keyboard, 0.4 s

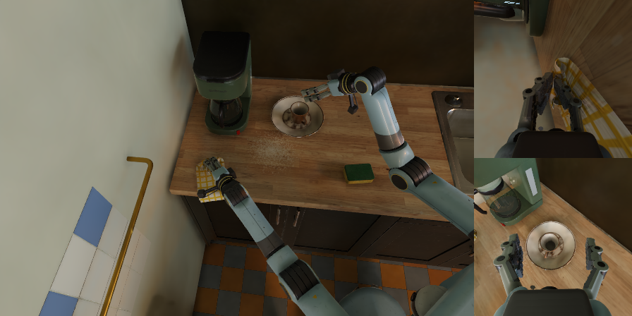R 229 819 786, -49 65 58, 76 0 65, 104. L -171 1015 605, -48 37 80, 20 93 -31, 3. Camera 1034, -5 85 52, 100 6 0

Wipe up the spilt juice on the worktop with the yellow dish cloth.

R> a1 s1 L> a5 s2 x3
